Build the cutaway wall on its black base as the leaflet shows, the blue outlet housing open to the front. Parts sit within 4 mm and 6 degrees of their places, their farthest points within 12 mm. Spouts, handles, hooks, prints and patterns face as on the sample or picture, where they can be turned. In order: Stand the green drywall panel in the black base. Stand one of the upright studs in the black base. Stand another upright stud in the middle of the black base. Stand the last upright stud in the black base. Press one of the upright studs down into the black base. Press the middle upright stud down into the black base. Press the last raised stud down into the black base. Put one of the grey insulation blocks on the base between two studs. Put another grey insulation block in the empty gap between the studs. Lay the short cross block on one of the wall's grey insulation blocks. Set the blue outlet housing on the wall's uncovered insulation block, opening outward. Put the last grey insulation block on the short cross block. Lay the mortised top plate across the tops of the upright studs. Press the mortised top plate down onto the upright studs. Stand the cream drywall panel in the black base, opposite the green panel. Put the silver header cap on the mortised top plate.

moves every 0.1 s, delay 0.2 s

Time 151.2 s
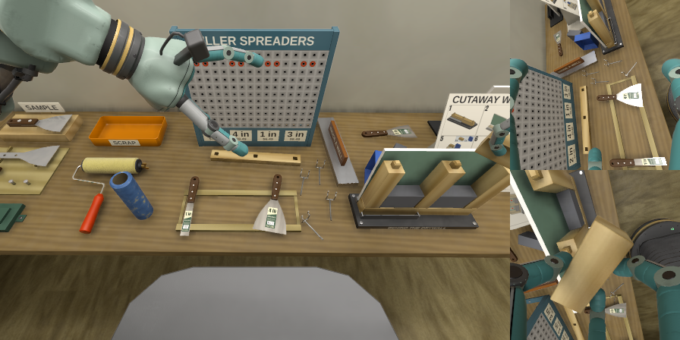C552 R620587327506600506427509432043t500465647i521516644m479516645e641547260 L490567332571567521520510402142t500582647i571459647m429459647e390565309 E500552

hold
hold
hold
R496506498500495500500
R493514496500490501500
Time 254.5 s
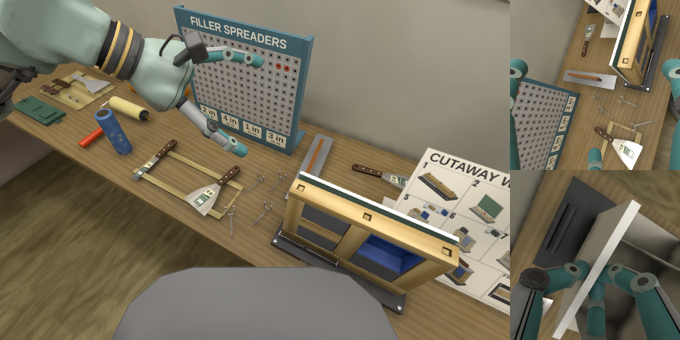C552 R675620333518598489450500414004t500485646i505505645m494505644e636562274 L489567332571567521520510402142t500582647i571459647m429459647e389565309 E500552

R498467499
R496457499
R486450505500496500500
R474448512500491499500
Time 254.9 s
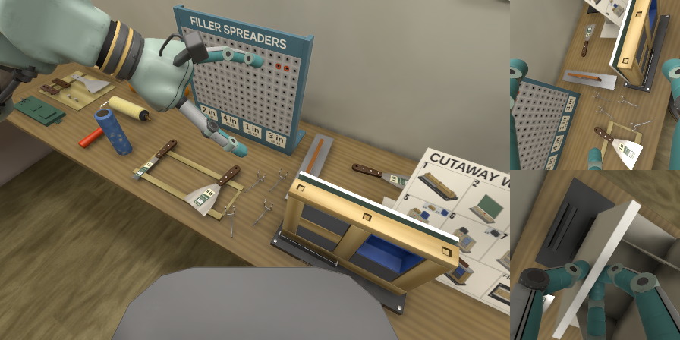C552 R675615333517598489450500414004t500485646i505505645m494505644e635561274 L489567332571567521520510402142t500582647i571459647m429459647e389565309 E500552

R461448520500485499500e494480512 Le501502501
R452450525500481499500
R446451527500480500500
R443452528501480500500
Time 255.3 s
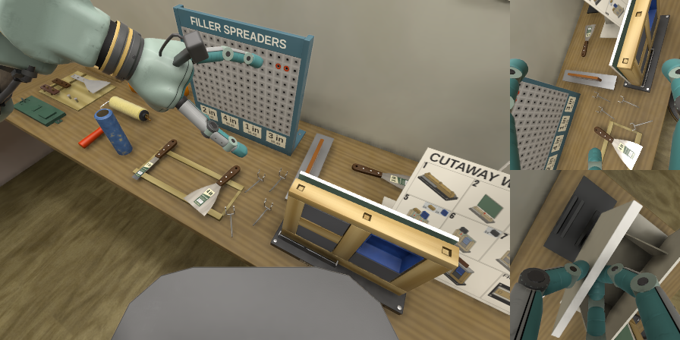C552 R668600337519598491458500409004t500485646i505505645m494505644e635555276 L489567332571567521520510402142t500582647i571459647m429459647e389565309 E500552

R443452527501480500500
R442453527501481499500
R441453526502482499500
R440453526503484500500e479471525
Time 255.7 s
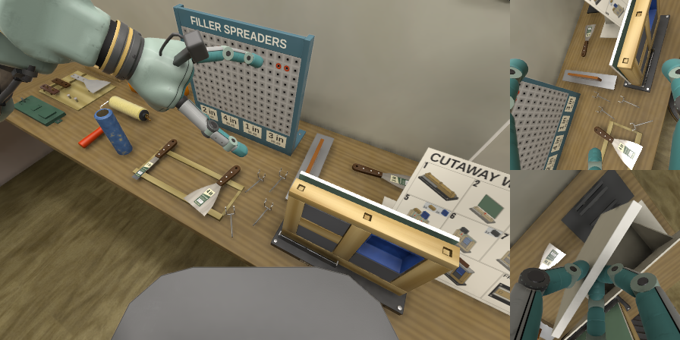C552 R651586347520598496479501402004t500485646i505505645m494505644e633549280 L490567332571567521520510402142t500582647i571459647m429459647e389566309 E500551

R440452525504486501500e478467522
R440452523505488502500e477467521
R441451522506490502500e475463520
R441451521506490501500e472464521
